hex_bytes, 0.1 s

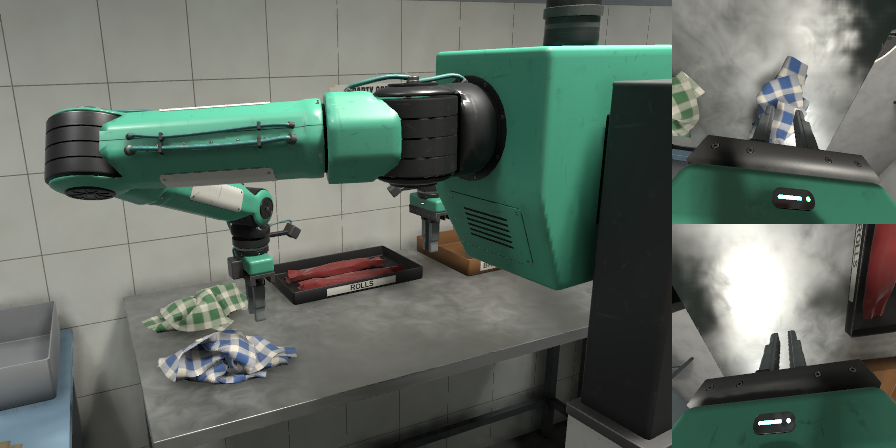R 212 415 1273, 1 100 -1, -44 1 90, 13. L -165 454 1012, 1 100 0, 44 0 -90, 30. Base. Camera 567, -1 27 96, 100 3 0

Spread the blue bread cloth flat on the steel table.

800800800800800800E0B82580E8117FE8007F2BAF800800800
